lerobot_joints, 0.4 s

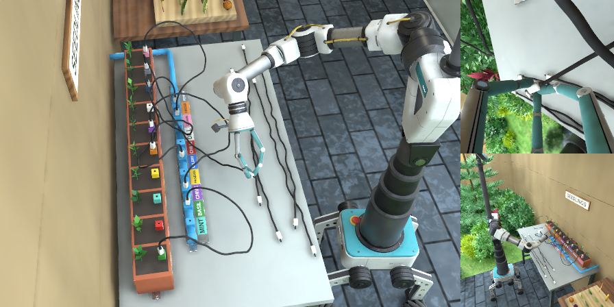R joints 62 30 -69 75 -73 71 -36, 547 75 900, -19 70 -69, -45 -69 -57, 9, tips 0 -13 198, -3 8 194, -9 5 197. Torso joints 360. Base. Camera 617 1095 2294, 0 -62 -78, -100 0 0
{"j1.pos": 62.1, "j2.pos": 30.1, "j3.pos": -68.8, "j4.pos": 74.7, "j5.pos": -72.5, "j6.pos": 70.6, "j7.pos": -35.6, "grip.pos": 5, "thumb_x.pos": 0.0, "thumb_y.pos": -13.3, "thumb_z.pos": 197.6, "index_x.pos": -3.2, "index_y.pos": 7.9, "index_z.pos": 194.4, "middle_x.pos": -8.9, "middle_y.pos": 5.1, "middle_z.pos": 197.3, "t1.pos": 359.8, "forward.pos": 0.0, "left.pos": 0.0, "turn_left.pos": 0.0}

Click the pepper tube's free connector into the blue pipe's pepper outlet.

{"j1.pos": 62.6, "j2.pos": 38.5, "j3.pos": -66.7, "j4.pos": 87.2, "j5.pos": -72.0, "j6.pos": 70.3, "j7.pos": -27.8, "grip.pos": 24, "thumb_x.pos": 0.0, "thumb_y.pos": 19.3, "thumb_z.pos": 183.9, "index_x.pos": -27.1, "index_y.pos": -15.3, "index_z.pos": 176.5, "middle_x.pos": 28.3, "middle_y.pos": -15.9, "middle_z.pos": 176.1, "t1.pos": 359.8, "forward.pos": 0.0, "left.pos": -0.1, "turn_left.pos": 0.0}
